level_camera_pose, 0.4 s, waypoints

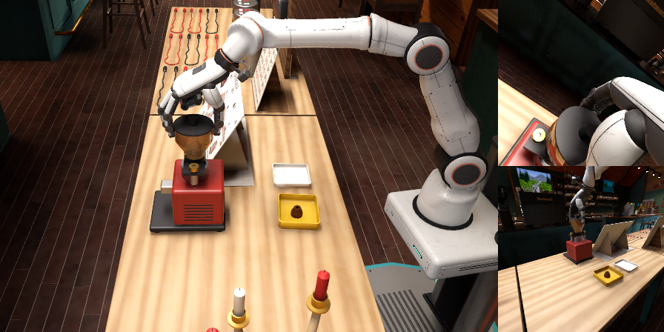R -117 701 1096, -1 100 0, -100 -1 -4, 93, tips 21 10 176, 34 124 178, 8 124 177, -14 61 79, -31 59 72. Base. Camera 1780, 2 60 80, 100 -4 0
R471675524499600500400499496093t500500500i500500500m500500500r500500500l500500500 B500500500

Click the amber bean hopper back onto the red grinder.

Rt500498500i500501500m500501500r499500500l501500500
